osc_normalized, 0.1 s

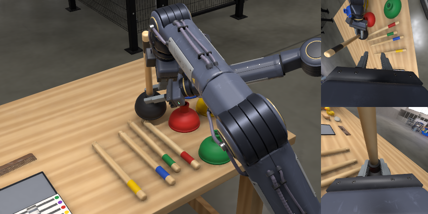R 770 -27 118, 78 53 -32, 62 -69 37, 31. L 559 124 331, 42 -27 -87, -67 55 -49, 37. Camera -97 790 869, 59 -59 -56, -72 -69 -3

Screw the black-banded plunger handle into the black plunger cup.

[0.091, -0.073, -0.010, 0.063, 0.044, -0.095, 0.60, -0.004, 0.007, -0.111, -0.070, 0.083, 0.214, 0.32]
